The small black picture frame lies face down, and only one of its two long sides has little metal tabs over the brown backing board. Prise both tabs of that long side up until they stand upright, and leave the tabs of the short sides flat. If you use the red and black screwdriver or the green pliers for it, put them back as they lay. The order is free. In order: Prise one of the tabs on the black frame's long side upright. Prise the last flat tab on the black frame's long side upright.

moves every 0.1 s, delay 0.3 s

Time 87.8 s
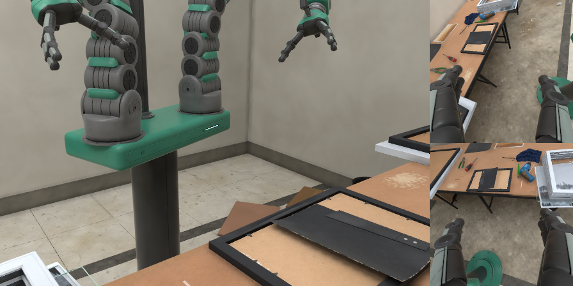C518 R445517435562566458436513424126t500425646i512574647m488574647e383455523 L568523524471562427423530556126t500575645i512426647m488426647e555457624

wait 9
R502501499
R514506497501501502500t500506500i500494500m500494500
R528512494501502504500t500512500i500489500m500489500
R539517492501503506500i500489500m500489500
R543519490502504507500t500510499i500489499m500489499
R543519490502505507500t500507500i500489500m500489500
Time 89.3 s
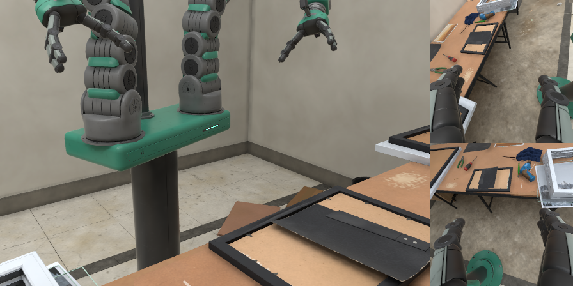C518 R449518434561567458435512425125t500428646i512570647m488570647e385455522 L568523524471562427423530556126t500575645i512426647m488426647e555457624

R542519490501504506500t500506500i500489500m500489500
R542519491501504506500t500505500i500488500m500488500
R543520491501504506500t500506500i500489499m500489499
R543519490501504506500t500507500i500489495m500489495
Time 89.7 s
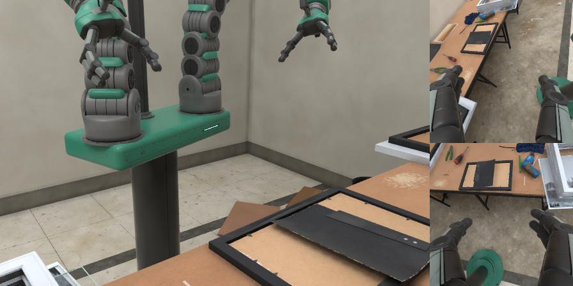C518 R467527429551575457430507429096t500441646i512555647m488555647e405445508 L568523524471562427423530556126t500575645i512426647m488426647e555457624

R546521490502504506500t500508500i500488489m500488489
R550522488502505507500t500509499i500489486m500489486
R552522487501505508500t500509496i500496493m500496493
R553523488501505508500t500509493i500497495m500497495
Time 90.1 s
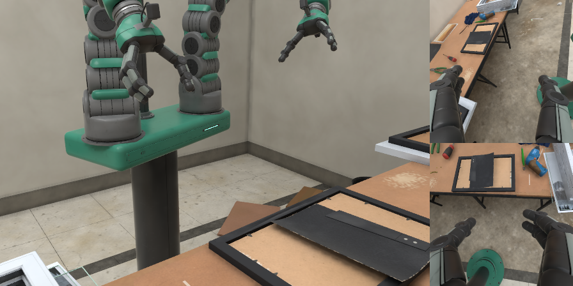C518 R485535425542580457426503433074t500449646i512540642m488540642e429442499 L568523524471562427423530556126t500575645i512426647m488426647e555457624

R552523489502504507500t500509489i500499498m500499498
R553523488502504507500t500506492
R552522487501505507500t500504494
R552524488501505507500t500503495
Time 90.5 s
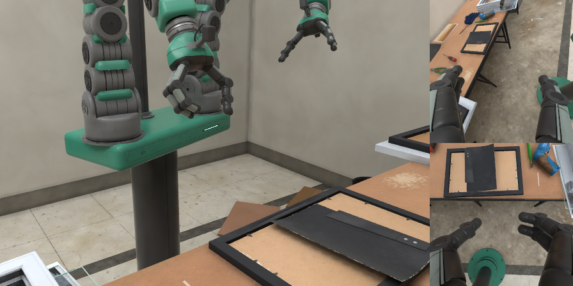C518 R503544421530585457422497438058t500459641i512534634m488534634e454444494 L568523524471562427423530556126t500575645i512426647m488426647e555457624

R552524488502504507500t500502501i500498499m500498499
R553522487502504507500t500498502i500501500m500501500
R548522488502504506500t500500499i500501500m500501500
R540519491502503505500t500501497i500501500m500501500
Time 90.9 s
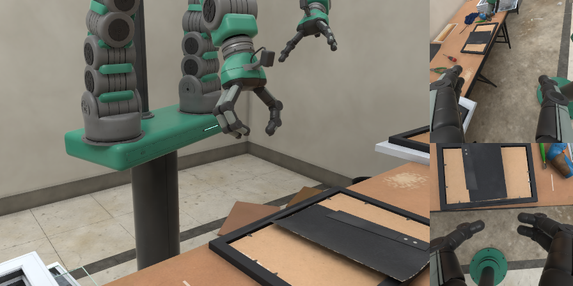C518 R525553415518589458419490443051t500465632i512533632m488533632e485453491 L568523524471562427423530556126t500575645i512426647m488426647e555457624

R525512494501502503500
hold
hold
R499500500
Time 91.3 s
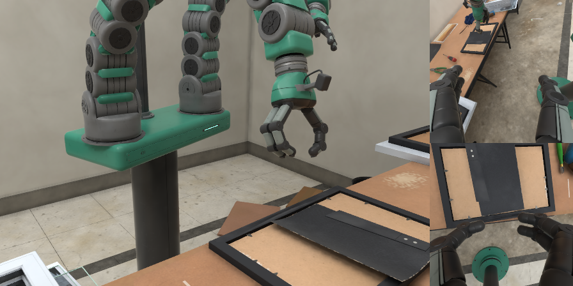C518 R543561411508591460417484447051t500466632i512533632m488533632e506467487 L568523524471562427423530556126t500575645i512426647m488426647e555457624

R500501500
R505507501502500501500
R511515502503500502500
R517525502505500503500
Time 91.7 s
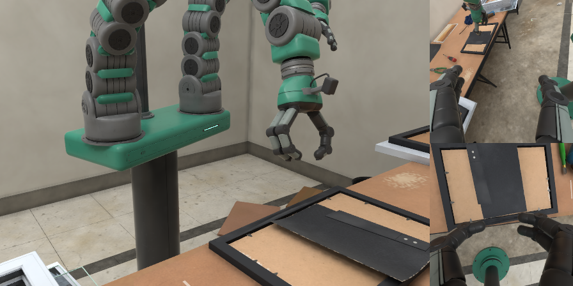C518 R544562411507591460417483447050t500466631i512533632m488533632e508469485 L568523524471562427423530556126t500575645i512426647m488426647e555457624

R520532503506501504500
R519533503506501504500
R514529503505501504500
R510524501503500502500
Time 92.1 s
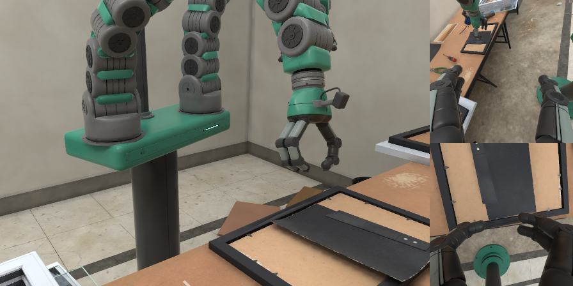C518 R550571412503594466417483446050t500466631i512533632m488533632e513476480 L568523524471562427423530556126t500575645i512426647m488426647e555457624

R505519500502500501500
R502516500
R500514500
R500513501
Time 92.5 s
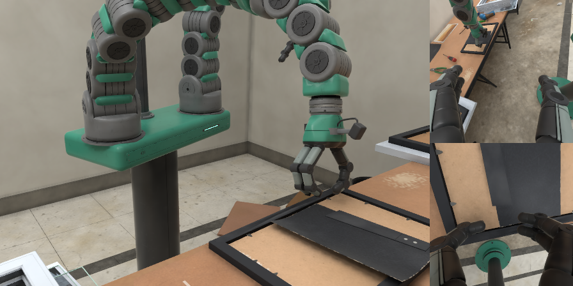C518 R554581412499596471418482446050t500466631i512533632m488533632e517484474 L568523524471562427423530556126t500575645i512426647m488426647e555457624

R500511501
R499510500
Rt500497503
Rt500496504
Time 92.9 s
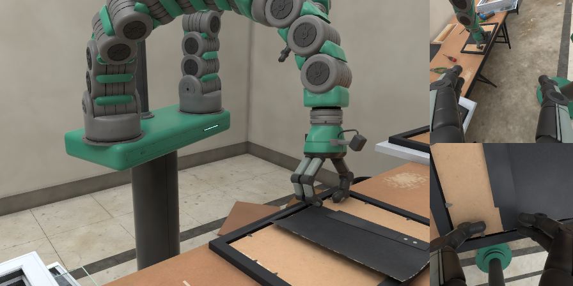C518 R555585413500596471417484446048t500469628i512533632m488533632e518486473 L568523524471562427423530556126t500575645i512426647m488426647e555457624

Rt500495505
hold
R497503498499499501500t500494506
R497497497499498501500t500494506
R496497499t500494506
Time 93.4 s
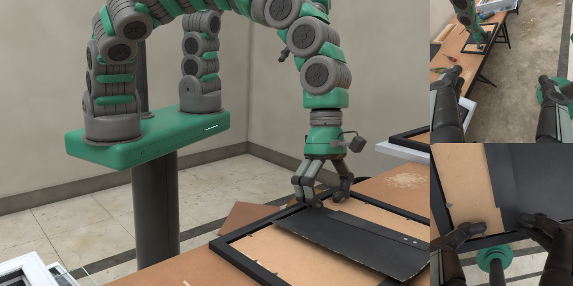C518 R555585413501596472417485446048t500468628i512533632m488533632e518486472 L568523524471562427423530556126t500575645i512426647m488426647e555457624

R496499502
R496501504
R497503503t500498501
hold
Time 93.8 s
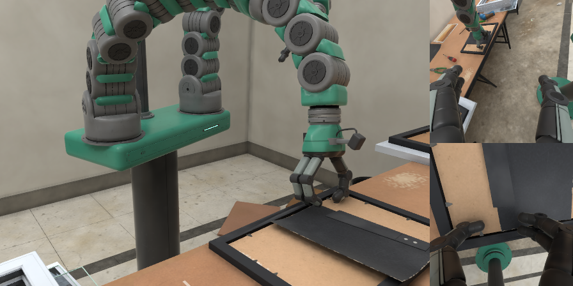C518 R554584412501596472418485445052t500464633i512533632m488533632e517485473 L568523524471562427423530556126t500575645i512426647m488426647e555457624

R499504501t500498500
R499505501t500498501
R499506501t500498501
R499507501
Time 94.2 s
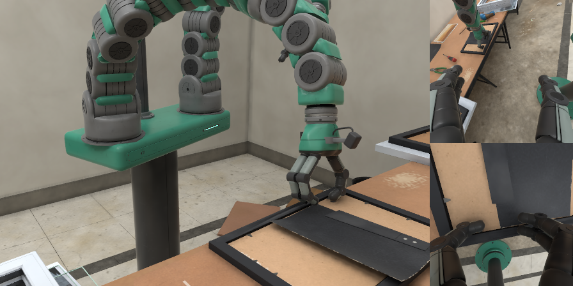C518 R553584413501596471418484445051t500465632i512533632m488533632e517484474 L568523524471562427423530556126t500575645i512426647m488426647e555457624

R498508501t500498502
R497508502
hold
R496508502
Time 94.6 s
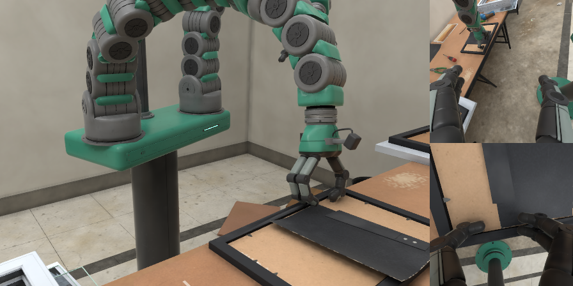C518 R553585414501596471418485445050t500466630i512533632m488533632e517484474 L568523524471562427423530556126t500575645i512426647m488426647e555457624

R496508502m500500501
Rt500497504
hold
Rt500496504
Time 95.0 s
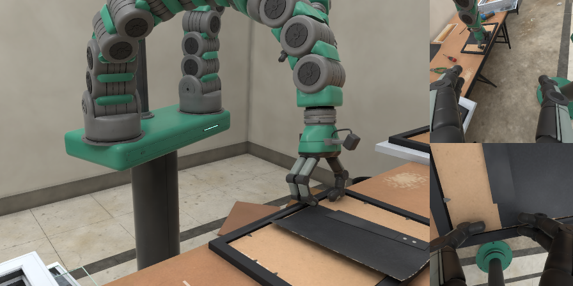C518 R553585414502596472418485445050t500467630i512533632m488533631e517484475 L568523524471562427423530556126t500575645i512426647m488426647e555457624

Rt500496504
R497508501
R497508502500499501500m500499501
R496509502501498500500t500495504
R497508502501497499500
R497508502501497498500t500495504
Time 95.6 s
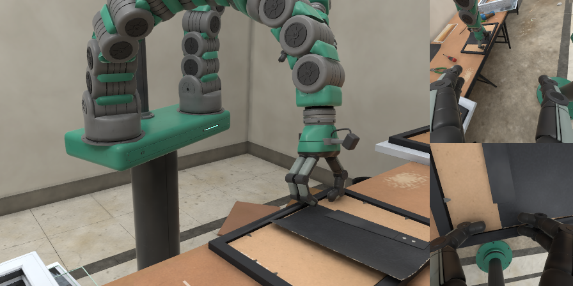C518 R553585414502596472418486444049t500467630i512533632m488533632e517484475 L568523524471562427423530556126t500575645i512426647m488426647e555457624

Rt500495504m500500502
R498507501500498498500m500500503
Rt500495504
Rm500501504
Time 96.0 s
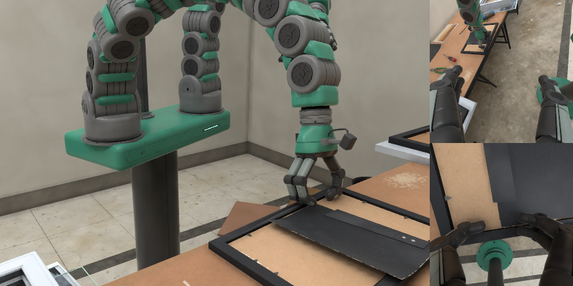C518 R552585415506596474419489442049t500466631i512533632m488533630e516482474 L568523524471562427423530556126t500575645i512426647m488426647e555457624

hold
Rt500495503
Rm500502504
R499508501501499499500
R499507501501498498500t500495502
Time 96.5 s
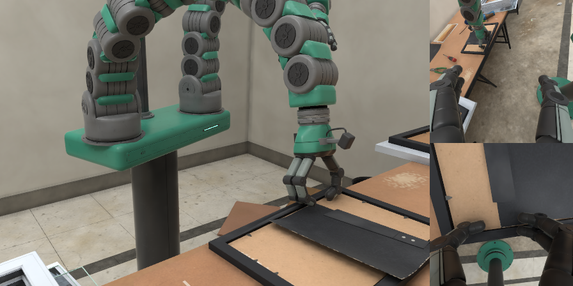C518 R552585415507596474419490442050t500466632i512533632m488532631e515482474 L568523524471562427423530556126t500575645i512426647m488426647e555457624

R499507501501498498500m500503505
R499507501501498498500m500504505
R499507501502498497500
R499507502502498497500t500496500
R499507502501498497500t500496500m500506506
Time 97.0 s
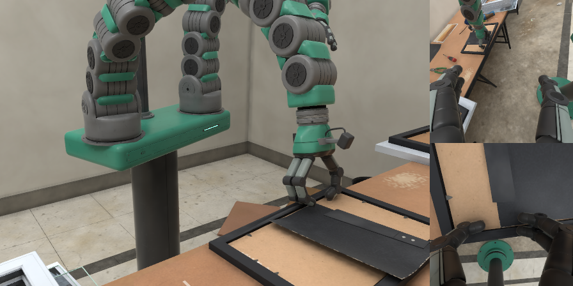C518 R552585415509596475420492441050t500465632i512533632m488531631e514481473 L568523524471562427423530556126t500575645i512426647m488426647e555457624

hold
R500507501t500497500m500507507
Rm500508507
Rt500497499
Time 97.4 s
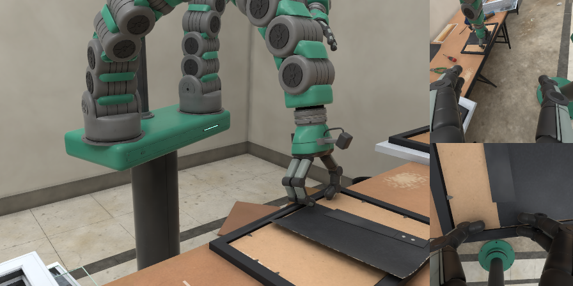C518 R552585415511597476420494440050t500465632i512533632m488531630e513480472 L568523524471562427423530556126t500575645i512426647m488426647e555457624

R500507501501498498500m500509507
R500506501502498497500t500497499
R500506501502498496500m500510508
R500506501502497495500t500498499
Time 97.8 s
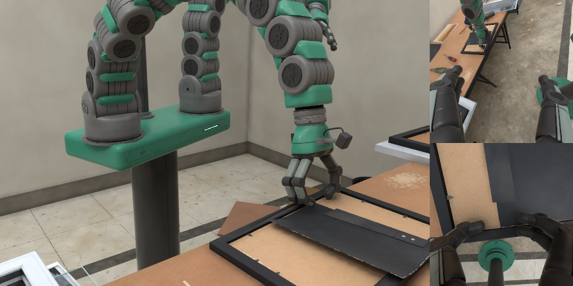C518 R552585415511597476421494439050t500465632i512533632m488531630e513480472 L568523524471562427423530556126t500575645i512426647m488426647e555457624

Rm500511508
R500506500502498496500
Rm500512508
R500507500
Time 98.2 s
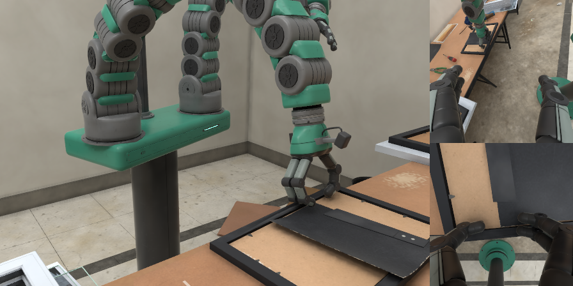C518 R552584415514597478422497438050t500465631i512533632m488531630e512479471 L568523524471562427423530556126t500575645i512426647m488426647e555457624

R500507500501499497500t500499501m500513508
Rm500513508
Rm500514508
hold
